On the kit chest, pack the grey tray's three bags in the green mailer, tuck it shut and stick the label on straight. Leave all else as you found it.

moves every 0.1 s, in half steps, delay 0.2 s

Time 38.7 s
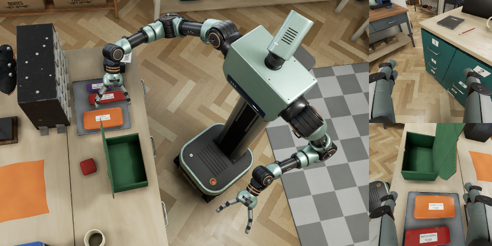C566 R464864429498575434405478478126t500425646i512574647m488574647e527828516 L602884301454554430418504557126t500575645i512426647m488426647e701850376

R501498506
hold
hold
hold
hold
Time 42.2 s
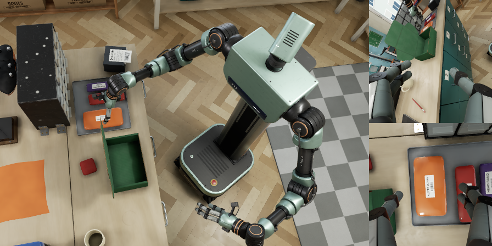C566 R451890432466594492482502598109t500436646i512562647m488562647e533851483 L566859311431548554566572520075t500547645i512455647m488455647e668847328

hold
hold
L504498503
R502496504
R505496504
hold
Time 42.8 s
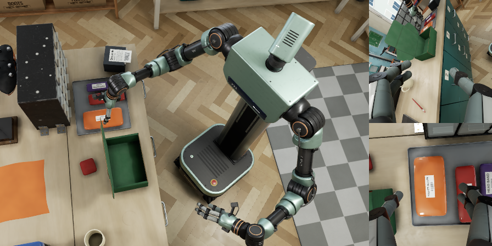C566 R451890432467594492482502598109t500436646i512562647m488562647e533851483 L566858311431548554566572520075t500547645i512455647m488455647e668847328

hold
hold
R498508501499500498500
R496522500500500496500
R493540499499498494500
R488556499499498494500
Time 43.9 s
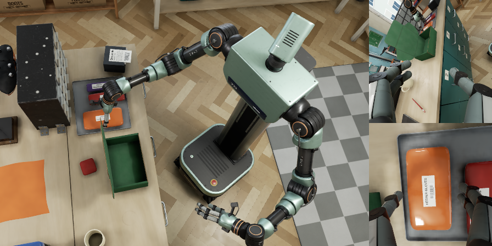C566 R448906431474596491481504598109t500436646i512562647m488562647e532851477 L566859311431548554566572520075t500547645i512455647m488455647e668847328

R500510500
R500504500
hold
hold
Rt500506500i500496500m500496500
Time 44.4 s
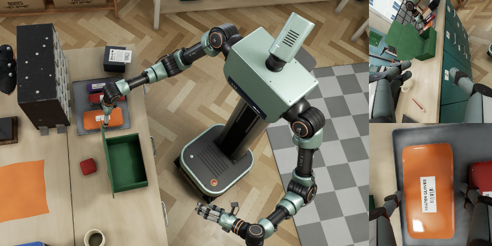C566 R447909431474596491481504598109t500436646i512562647m488562647e533851476 L566859311431548554566572520075t500547645i512455647m488455647e668847328

Rt500514500i500488500m500488500
Rt500508500
Rt500497500i500501500m500501500
Rt500503501i500498501m500498501
Rt500511502i500494501m500494501
Rt500516501i500487501m500487501
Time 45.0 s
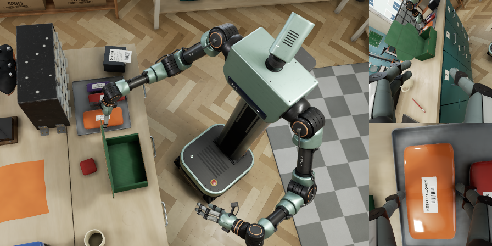C566 R447909431474596491481504598100t500440646i512557647m488557647e533851476 L566858311431548554566572520075t500547645i512455647m488455647e668847328

R501492502
R503484501t500514500i500487500m500487500
R507472501500498500500t500514500m500487500
R516462501500492500500t500514500i500488500
R529452496500484500500t500514500
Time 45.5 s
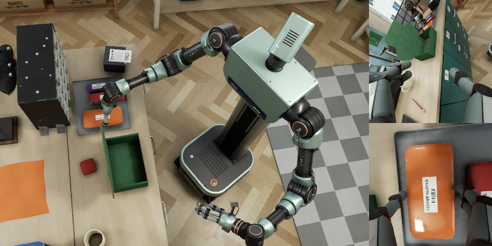C566 R448906431474596491481504598091t500445646i512553647m488553647e532851477 L566859311431548554566572520075t500547645i512455647m488455647e668847328

R542446494500476500500t500515500i500487500m500487500
R561446492500466500500
R573448490500460500500t500515500m500487500
R582448485500454500500
R583452482499450498500
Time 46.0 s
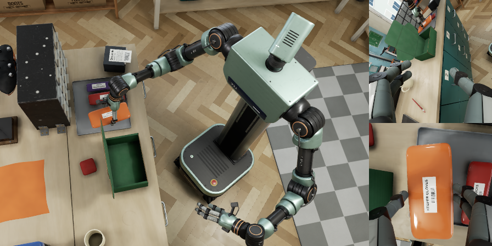C566 R461893429476596485456503590086t500447646i512550647m488550647e537852486 L566859311431548554566572520075t500547645i512455647m488455647e668847328

R574458474499450498500
R561464462500450500500
R546474445500450500500
R532482430501448497500
R515490416501450497500
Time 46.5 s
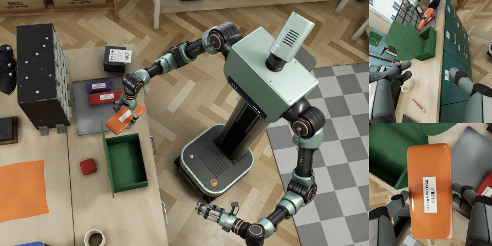C566 R479883419485596476420503560084t500448646i512549647m488549647e541854486 L566858311431548554566572520075t500547645i512455647m488455647e667847328

R506494405500450500500
R502498402500450500500
R500498403500452500500
R501498405498452501500
R502498407498452501500
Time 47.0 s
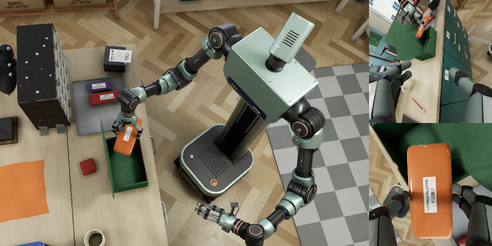C566 R481882394499596473402504518083t500449646i512549647m488549647e540854456 L566859310431548554566572520075t500547645i512455647m488455647e667847328

R502498420500458500500
R500498435498466501500
R500498455498476501500
R500496473499486503500
R502496490499494503500
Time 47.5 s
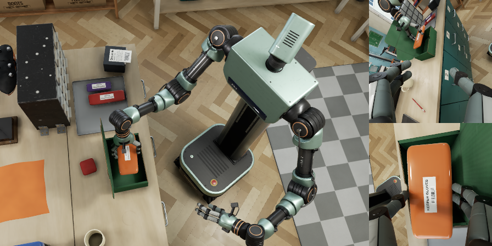C566 R481883373509596474402504481083t500449646i512549647m488549647e536845437 L566859310431548554566572520075t500547645i512455647m488455647e668847328

hold
hold
hold
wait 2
R499498503
R497498504
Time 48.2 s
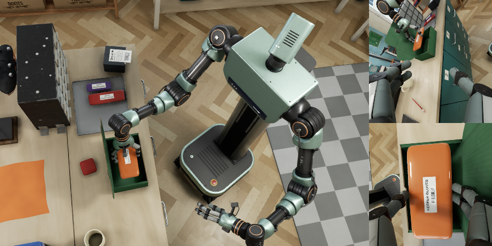C566 R481883371509596474402503479083t500449646i512549647m488549647e537845436 L566859310431548554566572520075t500547645i512455647m488455647e668847328

hold
hold
hold
R501506502
R498518501
R496534502499498498500
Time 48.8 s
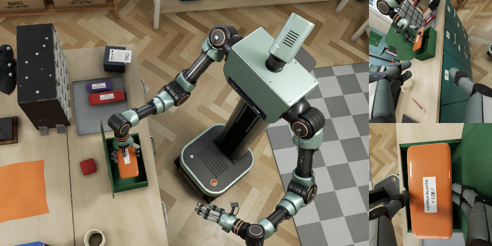C566 R481883371509596474402503479083t500449646i512549647m488549647e536845436 L566859310431548554566572520075t500547645i512455647m488455647e668847328

R494548501
R496558502
R499564503
R500560504
R502554504
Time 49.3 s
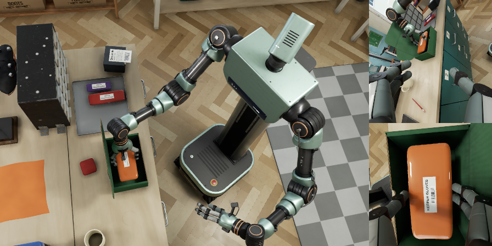C566 R480898371510596474403504478083t500449646i512549647m488549647e536845436 L566859310431548554566572520075t500547645i512455647m488455647e668847328

R502542504
R501530502
R501518502
R501508502
R501502502
